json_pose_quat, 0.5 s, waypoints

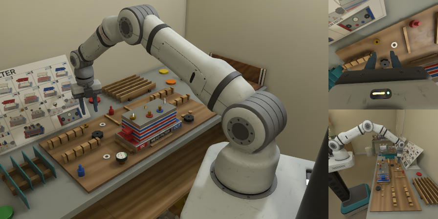R 706 -261 101, -1 0 -100, -66 -75 1, 40. Base. Camera 55 580 703, 31 -81 -50, -93 -36 1
{"arm": {"position": [0.706, -0.261, 0.101], "rotation": [0.003, 0.936, -0.352, -0.005], "gripper": 0.040}, "base": [0.000, 0.000, 0.000]}

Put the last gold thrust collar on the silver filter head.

{"arm": {"position": [0.738, -0.262, 0.066], "rotation": [0.005, 0.950, -0.312, 0.000]}}
